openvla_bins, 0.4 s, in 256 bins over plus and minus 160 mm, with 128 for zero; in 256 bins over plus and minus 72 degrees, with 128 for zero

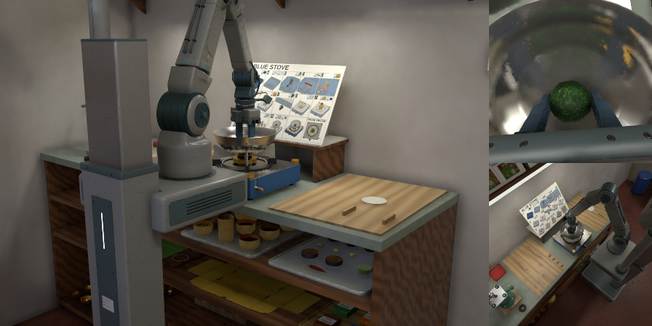R 3 -65 1822, 0 97 23, 57 19 -80, 55. Base. Camera 508, 0 -97 -23

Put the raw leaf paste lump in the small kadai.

128 130 129 128 128 128 114 128 128 128
